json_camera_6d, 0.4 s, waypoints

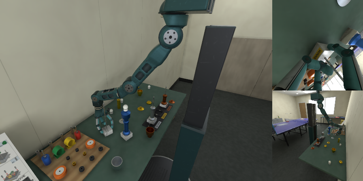R -216 273 924, 35 93 -7, 46 -24 -86, 57, tips 0 30 106, 35 20 155, -34 20 155. Base. Camera 697, 1 -88 -47
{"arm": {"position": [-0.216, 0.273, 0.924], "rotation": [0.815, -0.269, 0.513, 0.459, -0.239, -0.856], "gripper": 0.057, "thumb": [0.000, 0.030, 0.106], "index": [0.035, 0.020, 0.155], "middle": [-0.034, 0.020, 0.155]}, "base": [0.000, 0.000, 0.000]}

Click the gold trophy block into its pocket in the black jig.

{"arm": {"position": [-0.216, 0.256, 0.923], "rotation": [0.847, -0.244, 0.473, 0.421, -0.236, -0.876], "gripper": 0.042, "thumb": [0.000, 0.030, 0.106], "index": [0.024, 0.013, 0.153], "middle": [-0.023, 0.013, 0.153]}, "base": [0.000, 0.000, 0.000]}
